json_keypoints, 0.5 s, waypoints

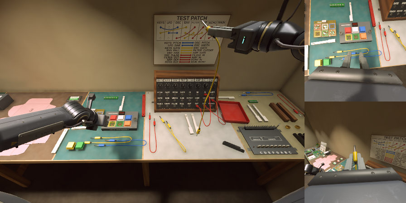R 509 -191 625, 76 65 -11, 65 -76 0, 12. L 488 240 216, 52 -8 -85, -16 -99 0, 24. Base. Head 0 42. Camera 56 -1 745, 74 0 -67, 0 -100 0
{"right": {"points": [418.4, -268.1, 638.3, 498.7, -178.4, 625.4, 519.5, -202.8, 625.5]}, "left": {"points": [425.8, 250.6, 317.4, 484.8, 218.7, 215.5, 492.0, 262.2, 215.6]}, "base": [0.0, 0.0, 0.000], "head": [-0.002, 0.733]}

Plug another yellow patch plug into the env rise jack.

{"right": {"points": [418.2, -268.2, 638.5, 502.7, -183.3, 626.9, 515.7, -198.5, 626.9]}, "left": {"points": [425.6, 250.6, 317.2, 484.5, 218.7, 215.2, 491.7, 262.2, 215.3]}, "base": [0.1, -0.2, 0.000], "head": [-0.004, 0.733]}
